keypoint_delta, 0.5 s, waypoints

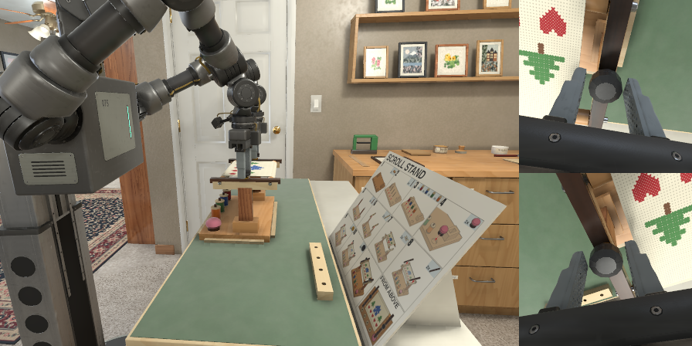R -44 188 765, 0 100 0, 25 0 97, 41. L -19 187 1034, 0 100 0, 13 0 99, 40. Base. Camera 399, 0 24 97, 100 1 0

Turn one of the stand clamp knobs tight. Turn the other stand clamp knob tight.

R500499501513500536488501460 L501500500491500461507500540 B500500500
